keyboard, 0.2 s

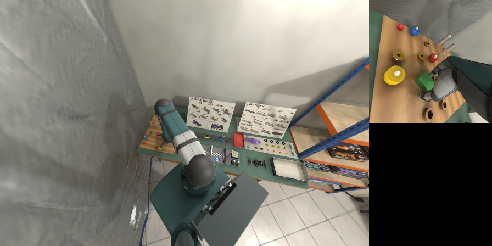R -178 1024 551, 7 100 4, -56 1 83, 30, tips 15 16 124, 15 78 125, 6 44 75. Base. Camera 1053, 0 81 59, 100 0 0

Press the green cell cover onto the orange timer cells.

> f4 x1
